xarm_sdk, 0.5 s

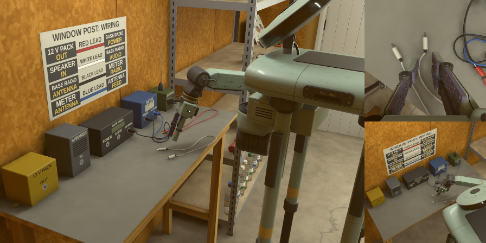R 549 14 916, 24 25 -94, 72 -69 0, 24. Base. Camera -191 1105 1531, 50 -77 -39, -83 -55 3
arm.set_servo_cartesian([549.4, 13.9, 916.5, -179.8, -20.3, 46.0])
arm.set_gripper_position(172)
base.move(0.0, 0.0, 0.0)

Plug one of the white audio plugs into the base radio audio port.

arm.set_servo_cartesian([558.7, 23.6, 912.0, -179.8, -16.3, 46.5])
base.move(0.1, 0.0, 0.0)
